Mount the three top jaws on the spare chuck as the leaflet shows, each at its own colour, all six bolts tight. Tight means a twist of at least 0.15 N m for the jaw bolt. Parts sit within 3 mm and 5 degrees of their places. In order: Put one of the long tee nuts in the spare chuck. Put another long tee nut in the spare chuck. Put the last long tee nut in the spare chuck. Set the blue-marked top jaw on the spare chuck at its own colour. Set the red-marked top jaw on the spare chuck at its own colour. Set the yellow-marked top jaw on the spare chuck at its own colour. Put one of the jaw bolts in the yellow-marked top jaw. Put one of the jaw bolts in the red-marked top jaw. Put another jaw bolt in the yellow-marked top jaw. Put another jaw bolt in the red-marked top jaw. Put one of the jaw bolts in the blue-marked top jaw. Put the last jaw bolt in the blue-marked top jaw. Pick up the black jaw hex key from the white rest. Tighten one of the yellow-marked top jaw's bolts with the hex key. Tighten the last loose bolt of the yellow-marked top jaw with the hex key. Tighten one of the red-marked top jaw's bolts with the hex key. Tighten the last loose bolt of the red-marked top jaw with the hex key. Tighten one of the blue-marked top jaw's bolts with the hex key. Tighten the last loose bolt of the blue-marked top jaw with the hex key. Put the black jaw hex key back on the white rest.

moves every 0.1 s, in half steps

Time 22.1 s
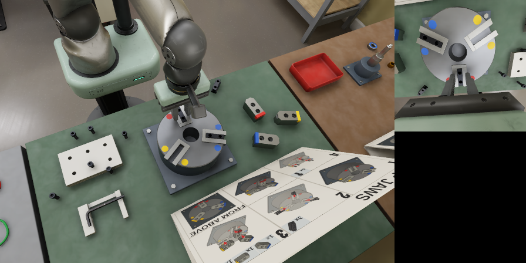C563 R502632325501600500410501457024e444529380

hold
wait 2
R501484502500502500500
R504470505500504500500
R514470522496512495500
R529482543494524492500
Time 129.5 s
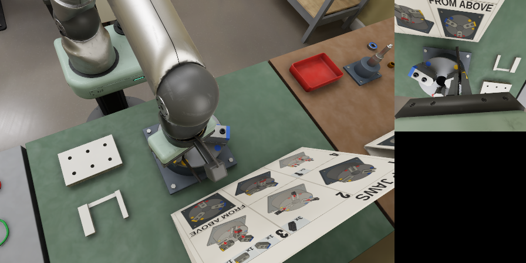C563 R501620293498600503421500438005e456536365

R490502497501550502500
R489502496501562502500
R489502498501564502500
R489502498501560502500
R490502500503548500500
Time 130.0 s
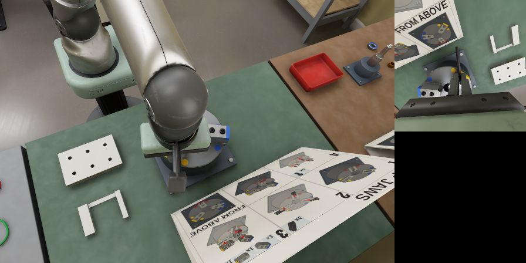C563 R499619292500600503401500490005e456536366

R493502500503534500500
R496502501501520502500
hold
hold
R500502500503492500500
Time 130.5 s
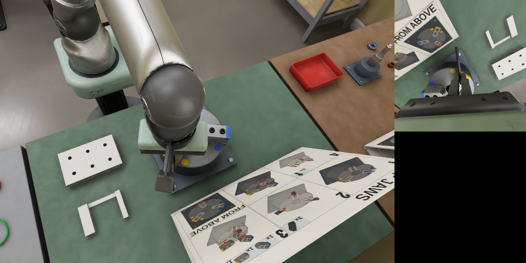C563 R498619292500600503400500500005e456536366

R503500500502482499500
R503492500502484499500
R501482502
R502476503500504500500
R503478508498512501500
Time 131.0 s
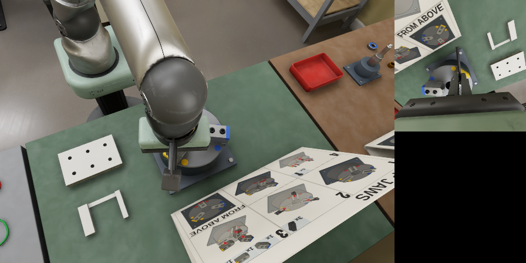C563 R499616293500600504400501494005e455536366

R507486520498524501500
R510494527498532501500
R508502521498524501500
R504508509498512501500
hold
